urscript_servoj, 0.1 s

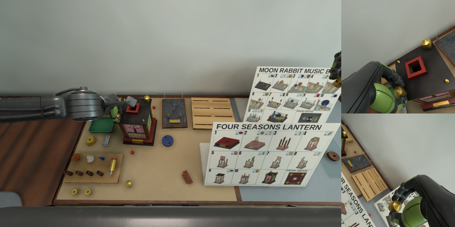R joints 93 95 -58 115 106 -85 1, 351 -395 456, 0 0 -100, 92 40 0, 18, tips 15 28 124, 24 61 125, 6 61 125, -10 43 56, -22 42 51. L joints 85 58 -101 134 39 -81 93, 410 204 213, -1 1 -100, -99 -17 0, 18, tips 16 -30 124, 24 -62 126, 7 -64 125, -10 -40 62, -21 -40 56. Torso joints 474. Base. Head 0 55. Camera 94 -1 681, 57 0 -82, 0 -100 0
servoj([1.6299, 1.6572, -1.0084, 2.0112, 1.8476, -1.4788, 0.0176]) # right
rq_move(207) # right
set_thumb([0.015, 0.028, 0.124]) # right
set_index([0.024, 0.061, 0.125]) # right
set_middle([0.006, 0.061, 0.125]) # right
set_ring([-0.010, 0.043, 0.056]) # right
set_little([-0.022, 0.042, 0.051]) # right
servoj([1.4758, 1.0150, -1.7661, 2.3457, 0.6888, -1.4216, 1.6262]) # left
rq_move(208) # left
set_thumb([0.016, -0.030, 0.124]) # left
set_index([0.024, -0.062, 0.126]) # left
set_middle([0.007, -0.064, 0.125]) # left
set_ring([-0.010, -0.040, 0.062]) # left
set_little([-0.021, -0.040, 0.056]) # left
set_torso([0.474])
set_base([0.000, 0.000, 0.0000])
set_head([0.0011, 0.9605])

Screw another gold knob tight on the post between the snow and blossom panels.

servoj([1.6286, 1.6546, -1.0092, 2.0073, 1.8460, -1.4788, 0.0160]) # right
rq_move(246) # right
set_thumb([0.015, 0.040, 0.121]) # right
set_index([0.023, 0.056, 0.124]) # right
set_middle([0.006, 0.055, 0.123]) # right
set_little([-0.021, 0.041, 0.052]) # right
servoj([1.5026, 1.1652, -1.7888, 2.3113, 0.7754, -1.0314, 1.1139]) # left
rq_move(249) # left
set_thumb([0.016, -0.040, 0.122]) # left
set_index([0.023, -0.055, 0.124]) # left
set_middle([0.006, -0.058, 0.123]) # left
set_ring([-0.010, -0.040, 0.059]) # left
set_little([-0.021, -0.040, 0.055]) # left
set_head([-0.0017, 0.9581])
